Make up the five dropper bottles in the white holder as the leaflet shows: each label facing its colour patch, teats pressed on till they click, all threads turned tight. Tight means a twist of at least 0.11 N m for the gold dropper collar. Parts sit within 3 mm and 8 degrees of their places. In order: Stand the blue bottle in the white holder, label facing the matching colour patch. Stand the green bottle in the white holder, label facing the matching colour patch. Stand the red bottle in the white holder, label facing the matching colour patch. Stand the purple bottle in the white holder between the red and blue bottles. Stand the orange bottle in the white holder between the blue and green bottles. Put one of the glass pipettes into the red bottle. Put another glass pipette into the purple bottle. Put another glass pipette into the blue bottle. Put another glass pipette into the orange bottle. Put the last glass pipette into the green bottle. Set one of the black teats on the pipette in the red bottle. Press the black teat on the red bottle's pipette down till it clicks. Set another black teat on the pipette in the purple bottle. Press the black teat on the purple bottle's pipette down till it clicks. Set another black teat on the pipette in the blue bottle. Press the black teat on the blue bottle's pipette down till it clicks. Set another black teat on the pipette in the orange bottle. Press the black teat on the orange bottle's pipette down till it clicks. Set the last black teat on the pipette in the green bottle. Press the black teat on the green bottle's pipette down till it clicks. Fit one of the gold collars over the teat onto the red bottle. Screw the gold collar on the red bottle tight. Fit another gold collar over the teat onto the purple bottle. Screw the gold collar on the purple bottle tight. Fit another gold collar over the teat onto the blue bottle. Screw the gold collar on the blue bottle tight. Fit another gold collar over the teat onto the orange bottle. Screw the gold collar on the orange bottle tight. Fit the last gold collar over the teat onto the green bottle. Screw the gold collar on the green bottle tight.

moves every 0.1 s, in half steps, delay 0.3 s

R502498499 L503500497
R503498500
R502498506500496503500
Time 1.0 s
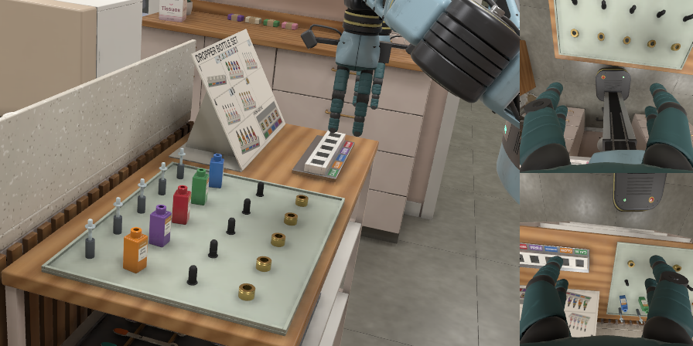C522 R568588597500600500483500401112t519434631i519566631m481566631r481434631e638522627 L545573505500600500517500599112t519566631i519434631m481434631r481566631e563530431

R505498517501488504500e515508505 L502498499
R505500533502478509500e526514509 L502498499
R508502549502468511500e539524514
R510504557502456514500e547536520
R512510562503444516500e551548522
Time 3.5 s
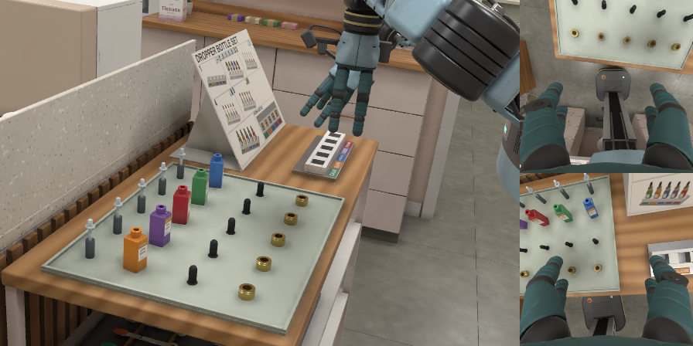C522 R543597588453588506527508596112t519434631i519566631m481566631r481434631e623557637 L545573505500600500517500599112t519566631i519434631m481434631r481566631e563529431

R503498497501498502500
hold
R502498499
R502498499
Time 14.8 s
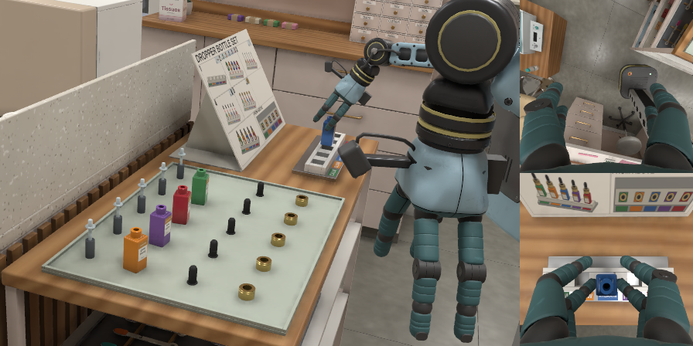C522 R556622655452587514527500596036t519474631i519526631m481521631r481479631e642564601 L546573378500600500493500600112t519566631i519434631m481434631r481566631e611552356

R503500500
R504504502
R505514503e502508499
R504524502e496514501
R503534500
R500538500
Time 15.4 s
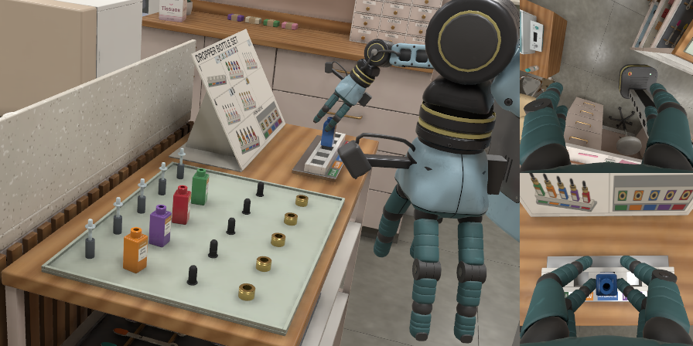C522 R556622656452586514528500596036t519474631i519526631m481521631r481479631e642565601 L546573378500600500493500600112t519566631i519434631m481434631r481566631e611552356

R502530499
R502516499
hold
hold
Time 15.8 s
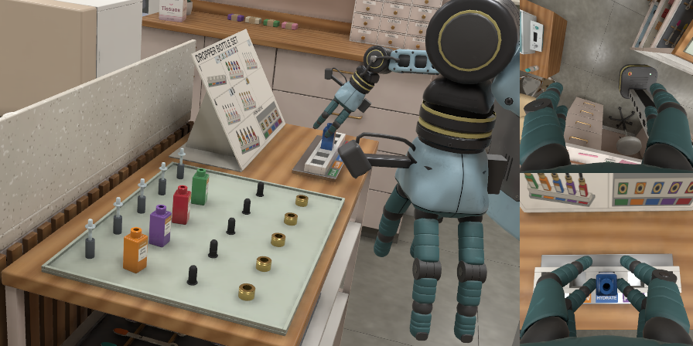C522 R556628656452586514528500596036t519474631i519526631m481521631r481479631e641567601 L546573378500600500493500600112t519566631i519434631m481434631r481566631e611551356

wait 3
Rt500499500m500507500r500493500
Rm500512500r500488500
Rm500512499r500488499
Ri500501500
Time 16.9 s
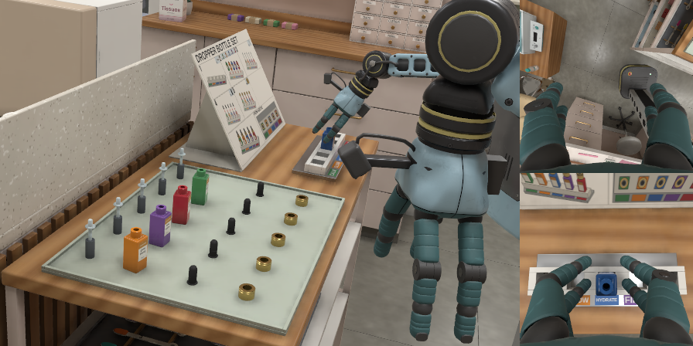C522 R556629656452587514528500596037t519473631i519526631m481532631r481468631e641567601 L546573378500600500493500600112t519566631i519434631m481434631r481566631e611551356

Rr500502500
hold
hold
R500460497
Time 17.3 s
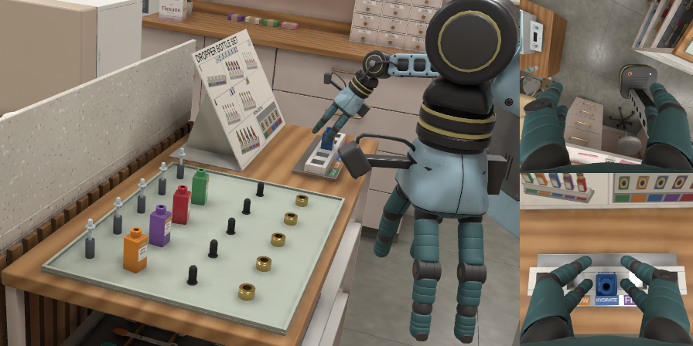C522 R556629656452586514528500596038t519473631i519527631m481527631r481473631e641567601 L546573378500600500493500600112t519566631i519434631m481434631r481566631e611551356

R492424488
R467420460500498500500e503480500
R441442427e494482505
R420468403500496500500e485484510
R409484391500496500500e469486516
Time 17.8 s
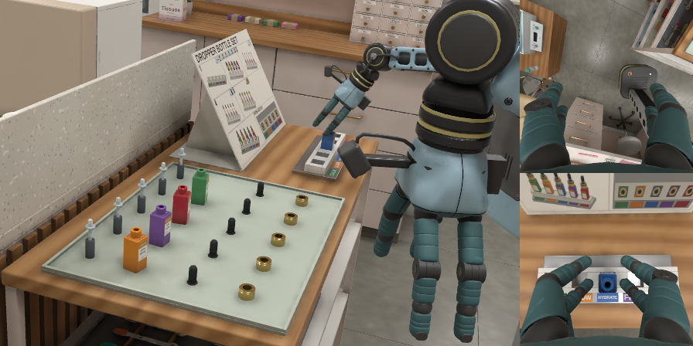C522 R555621654452587514528500596038t519473631i519527631m481527631r481473631e642564601 L546573378500600500493500600112t519566631i519434631m481434631r481566631e611551356

R405492386500494500500e462490520
R404494385
R406496383498494501500
R406494383498494501500
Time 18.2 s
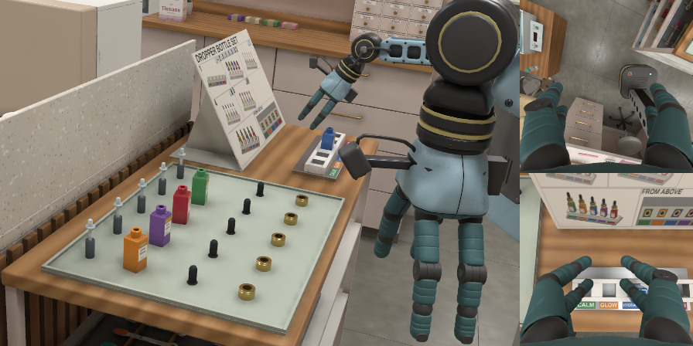C522 R541617638452587513526499597038t519473631i519527631m481527631r481473631e638562603 L546573378500600500493500600112t519566631i519434631m481434631r481566631e611552356

R406494383498494501500
R406494383
R407496385500494500500
R406496383
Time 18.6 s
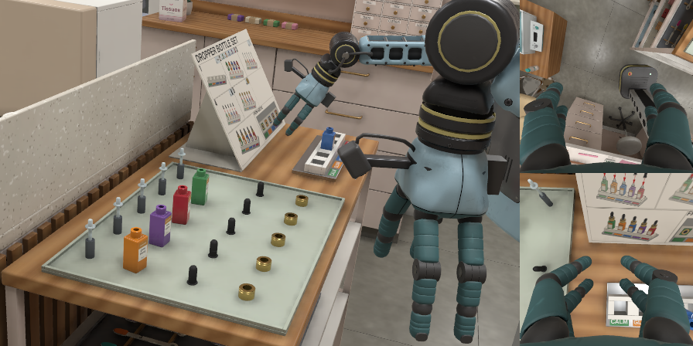C522 R525616619452587512523500597038t519473631i519527631m481527631r481473631e627560607 L546573378500600500493500600112t519566631i519434631m481434631r481566631e611552356

R407494385500494503500
R407494385
R408494383498494501500
R407494382
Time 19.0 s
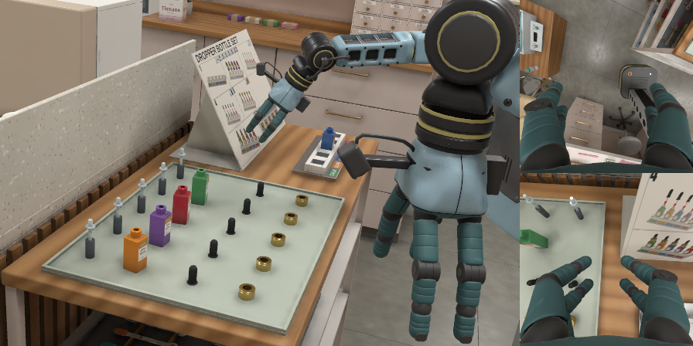C522 R511616603452587511521499598038t519473631i519527631m481527631r481473631e615560610 L546573378500600500493500600112t519566631i519434631m481434631r481566631e611552356

R406494383500494500500
R408498386e373504465
R419516398500496503500e389504459
R436534418500496503500e409504460
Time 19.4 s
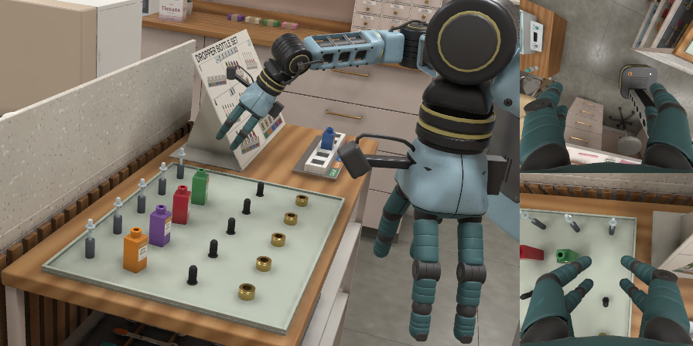C522 R493615582452587509518500598038t519473631i519527631m481527631r481473631e590561608 L546573378500600500493500600112t519566631i519434631m481434631r481566631e611552356

R460532448e442508471
R480520475e470506484
hold
hold
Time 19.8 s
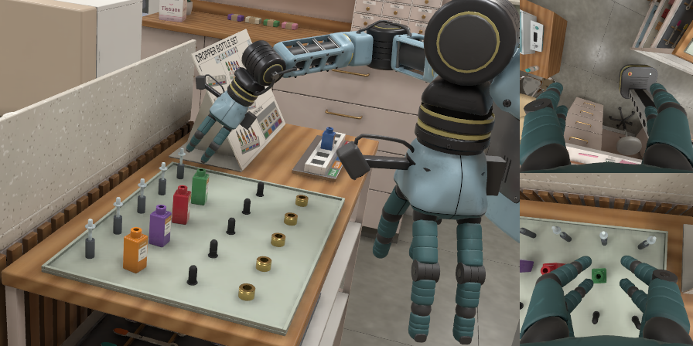C522 R481619568451587508516500599038t519473631i519527631m481527631r481473631e574562602 L546573377500600500493500600112t519566631i519434631m481434631r481566631e611552356

R503500500
hold
R503510500
R503530500500498500500
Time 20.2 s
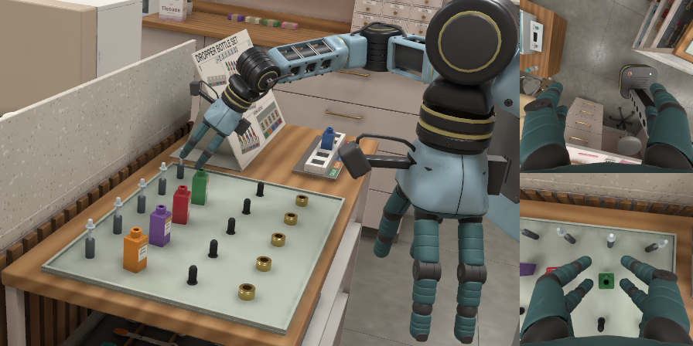C522 R481620567451587508516500599038t519473631i519527631m481527631r481473631e573562602 L546573377500600500493500600112t519566631i519434631m481434631r481566631e611552356

R503550500
R503560500500496500500
R503552500
R503534500
hold
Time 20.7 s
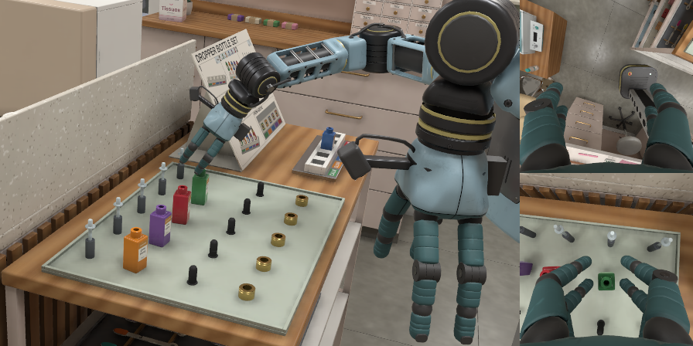C522 R481625566451587507515500599038t519473631i519527631m481527631r481473631e572564601 L546573377500600500493500600112t519566631i519434631m481434631r481566631e611552356

hold
hold
hold
hold
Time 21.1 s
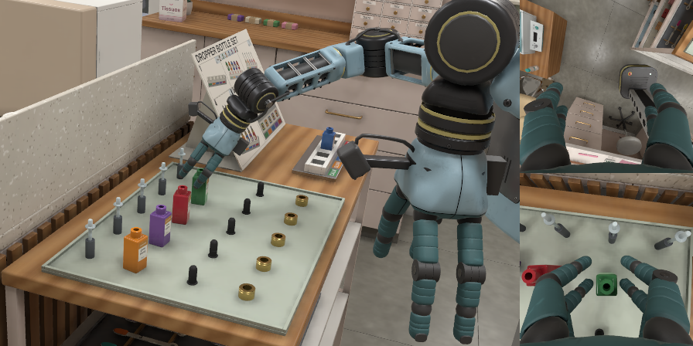C522 R481631566451587507514500599038t519473631i519527631m481527631r481473631e572565601 L546573377500600500493500600112t519566631i519434631m481434631r481566631e611552356

hold
R500498503
hold
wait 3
R503500500m500492500r500508500
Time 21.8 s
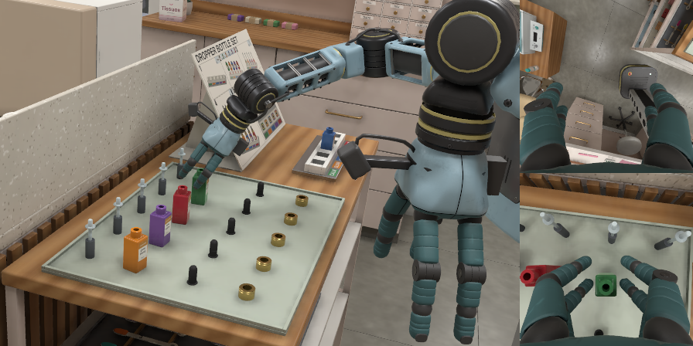C522 R480631567451587507514500599038t519473631i519527631m481527631r481473631e572565601 L546573377500600500493500600112t519566631i519434631m481434631r481566631e611552356

hold
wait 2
Rm500496500r500505500
Rm500494500r500508500
Rm500493499r500510499
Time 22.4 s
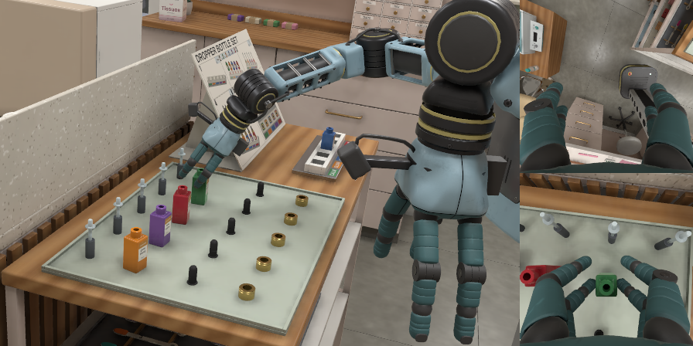C522 R480631567450587507514500599038t519473631i519527631m481522631r481478631e572565601 L546573377500600500493500600112t519566631i519434631m481434631r481566631e611552356

Rm500491499r500511498
Rm500490498r500512497
Rm500489496r500512495
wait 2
R501476502
R501454502
R503436500
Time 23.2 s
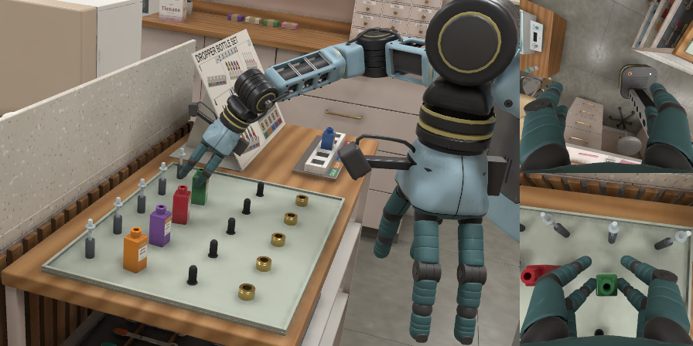C522 R481631567451587507514500599038t519473631i519527631m481521632r481480632e572565601 L546573377500600500493500600112t519566631i519434631m481434631r481566631e611552356

R503436500
R503452500
R503472500
hold
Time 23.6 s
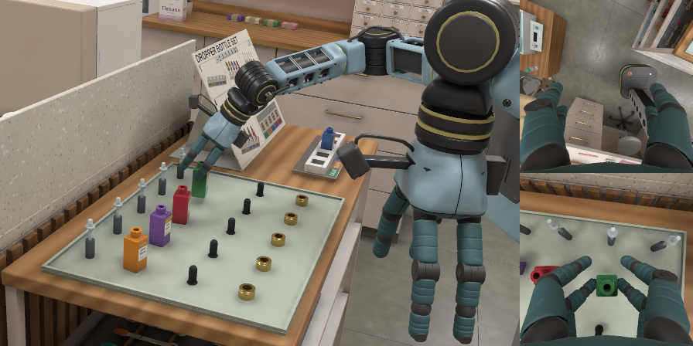C522 R481626567450587507514500599038t519473631i519527631m481521632r481480631e573564602 L546573377500600500493500600112t519566631i519434631m481434631r481566631e611552356

hold
hold
hold
R527494524500502500500
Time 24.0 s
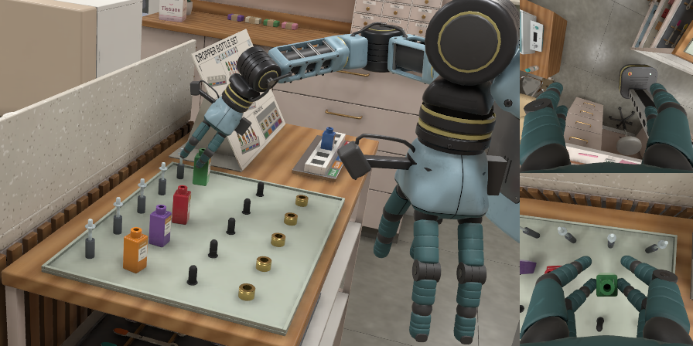C522 R481620567450587507514500599038t519473631i519527631m481521632r481480631e573563602 L546573377500600500493500600112t519566631i519434631m481434631r481566631e611552356

R555490550500504500500
R582486575500506500500
R595484587500506500500
R602484592500506500500
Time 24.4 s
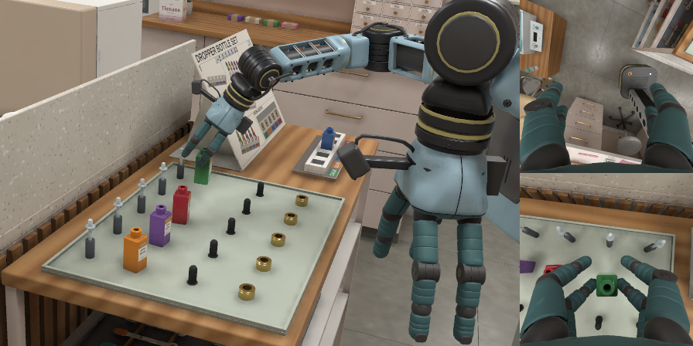C522 R484619570451587507515500599038t519473631i519527631m481521632r481480631e577562604 L545573377500600500493500600112t519566631i519434631m481434631r481566631e611552356

R603484593499506498500
R605484592499506498500
R605482592500506497500e627498506 Le500498500
R606484593502506499500e626502496
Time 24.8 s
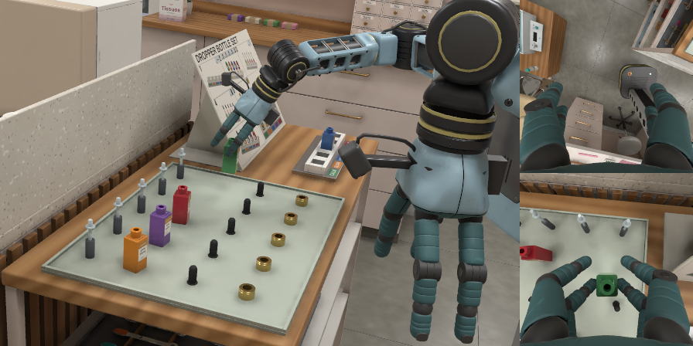C522 R499617584450586509518500598038t519473631i519527631m481521632r481480631e596561610 L546573378500600500493500600112t519566631i519434631m481434631r481566631e611552356

R606484593500506500500e624504487
R604486595499508498500e619502478
R604488595e615500471
R604488595499506498500e607500465
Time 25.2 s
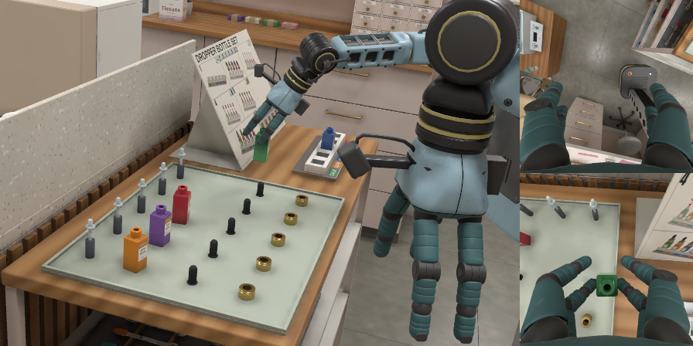C522 R516614599451586511521500598038t519473631i519527631m481521632r481480631e617561610 L546573377500600500493500600112t519566631i519434631m481434631r481566631e611552356

R606492593502506499500e598500460
R605500592502508499500e588500458
R599512589502508499500e575506458
R582542572500506500500
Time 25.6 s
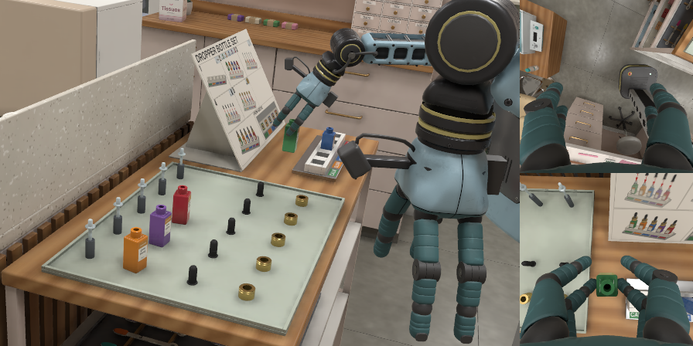C522 R532612614451587512524500597038t519473631i519527631m481521632r481480631e635561604 L546573378500600500493500600112t519566631i519434631m481434631r481566631e611552356

R559566552
R534560529
R518536514
hold
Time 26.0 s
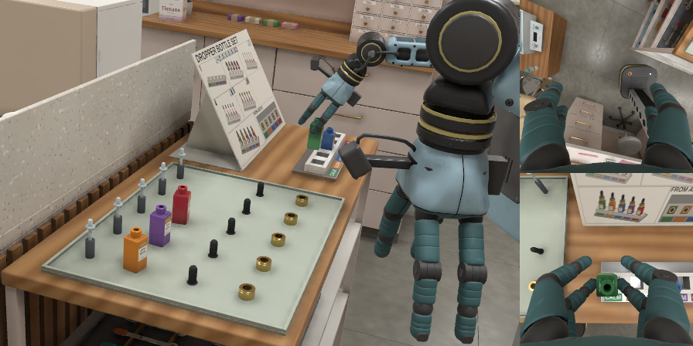C522 R546617626452586513527500596038t519473631i519527631m481521632r481480631e645562598 L546573377500600500493500600112t519566631i519434631m481434631r481566631e611552356

hold
hold
hold
R500504500
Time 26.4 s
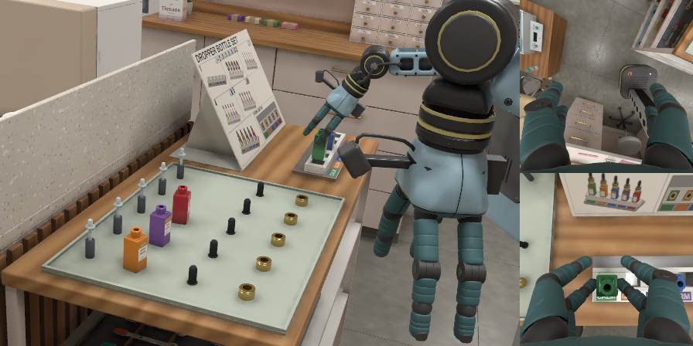C522 R548622628452587514528500596038t519473631i519527631m481521632r481480631e646562598 L546573378500600500493500600112t519566631i519434631m481434631r481566631e611552356

R500510500
R502518499
R502524499
R503530500
R503534500e494512502
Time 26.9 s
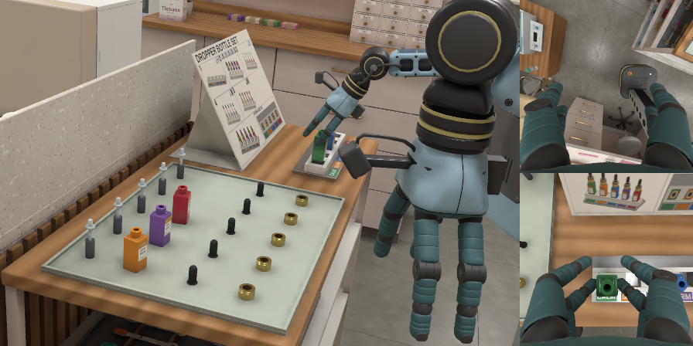C522 R548624628452587514528500596038t519473631i519527631m481521632r481480631e646562598 L546573378500600500493500600112t519566631i519434631m481434631r481566631e611552356

R503528500e498508501
Re500508500
hold
R502500499
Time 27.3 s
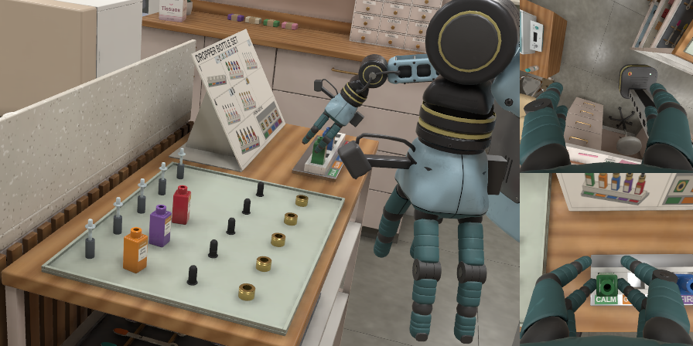C522 R548629628452587514528500596038t519473631i519527631m481521632r481480631e645563599 L546573378500600500493500600112t519566631i519434631m481434631r481566631e611551356

hold
hold
hold
Rm500506500r500493500
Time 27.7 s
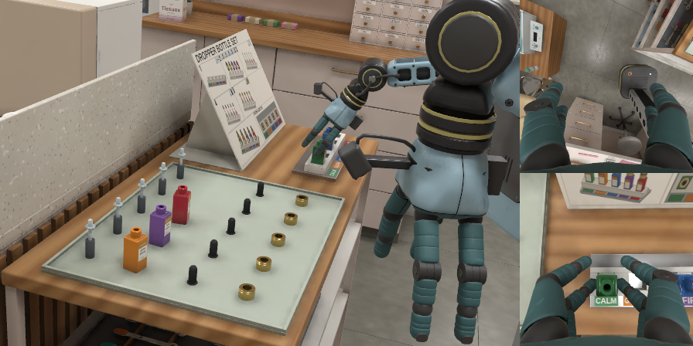C522 R548629628452587514528500596038t519473631i519527631m481521631r481480631e645563599 L546573377500600500493500600112t519566631i519434631m481434631r481566631e611551356

Rm500509500r500488500
Rm500513500r500488500
Rm500507500
Rm500500499r500499500
Rm500496500r500503500
Rr500504500
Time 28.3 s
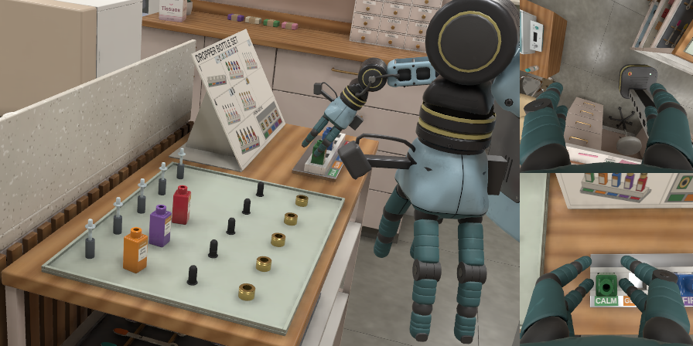C522 R548629628452587514528500596038t519473631i519527631m481530632r481470631e645563599 L546573378500600500493500600112t519566631i519434631m481434631r481566631e611551356

Rr500504500
hold
hold
R499462498
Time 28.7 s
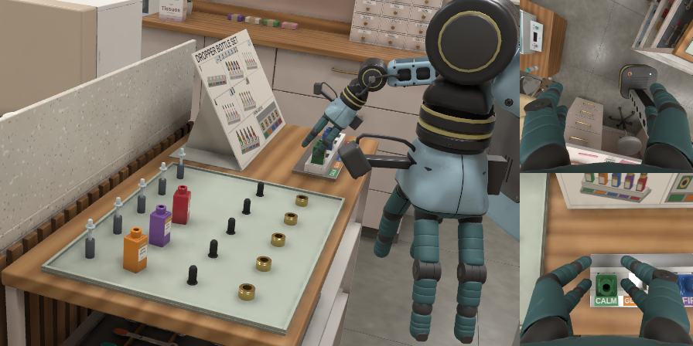C522 R548629628452587514528500596038t519473631i519527631m481528631r481471631e645563599 L546573378500600500493500600112t519566631i519434631m481434631r481566631e611551356

R493426492
R471420464500498500500
R445440434500496500500e469492519
R422466408500494500500e450500531
